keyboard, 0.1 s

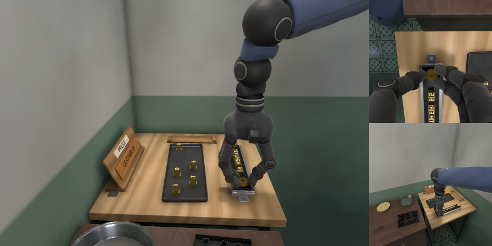R 141 359 550, 0 100 -1, -99 0 13, 15, tips 0 -20 177, 15 17 178, -15 18 178. Base. Camera 406, -1 36 93, 100 1 0

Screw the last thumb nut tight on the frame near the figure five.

> d1 q7 z2 thumb 0 -2 0 index 0 1 0 middle 0 1 0
